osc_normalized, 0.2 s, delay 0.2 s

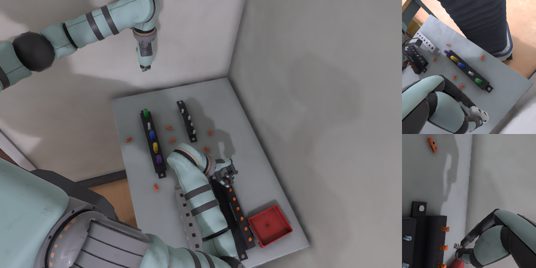R 400 -367 73, -19 -61 -77, 95 -32 1, 0, tips 13 29 104, 14 46 105, 5 36 61. L 589 29 209, 39 32 -86, 66 55 51, 5, tips 12 -27 104, 13 -51 105, 6 -38 53. Base. Camera 40 -359 865, 51 15 -85, 41 -91 9

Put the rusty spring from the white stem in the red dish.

[-0.071, -0.274, -0.016, 0.019, 0.000, -0.220, 1.00, 0.000, 0.000, 0.000, 0.000, 0.000, 0.000, 0.000, 0.000, 0.000, 0.000, 0.000, 0.000, 0.000, 0.000, 0.000, 1.00, 0.000, 0.000, 0.000, 0.000, 0.000, 0.000, 0.000, 0.000, 0.000, 0.000, 0.000, 0.000]
